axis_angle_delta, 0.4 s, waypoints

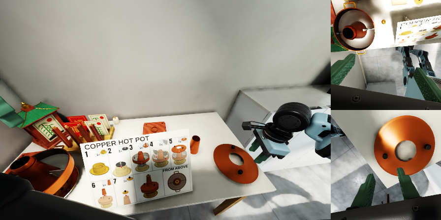R 457 -296 191, 0 0 -100, 100 -2 0, 42. L 240 399 466, 0 0 -100, 0 -100 0, 110. Base. Camera 146 17 614, 77 16 -62, 20 -98 0

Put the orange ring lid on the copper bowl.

right position: -0.3 -0.3 -10.9; rotation: 0.05 -0.27 -0.96 0.8
left position: 0.0 0.0 0.0
base: 0.0 0.0 0.0
